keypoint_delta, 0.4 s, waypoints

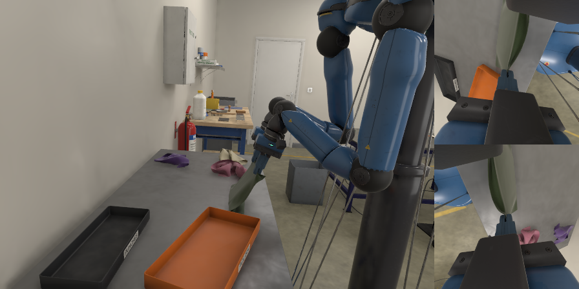R 169 314 1041, -31 95 3, -95 -31 8, 2. L 158 315 903, -31 95 3, 95 31 -8, 2. Base. Camera 469, 1 24 97, 100 -5 0

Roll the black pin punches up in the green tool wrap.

R504502500498500500506503500 L503503500498498500506501499 B500500500
